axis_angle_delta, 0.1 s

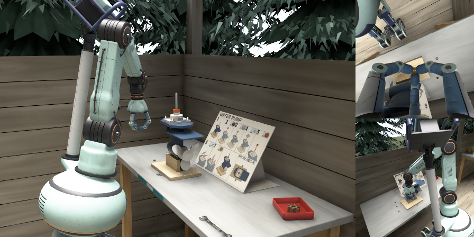R 198 215 918, 1 1 -100, 82 57 1, 8, tips 0 -12 131, 10 6 131, -11 6 131. Base. Camera -430 -1376 1313, 46 87 -20, 88 -47 0

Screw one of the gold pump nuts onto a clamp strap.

position: 1.0 -4.9 4.0; rotation: -0.21 0.11 -0.97 2.1; gripper: 0.0; thumb: 0.0 0.4 -0.3; index: -0.7 -0.4 -0.5; middle: 0.7 -0.4 -0.5
base: 0.0 0.0 0.0
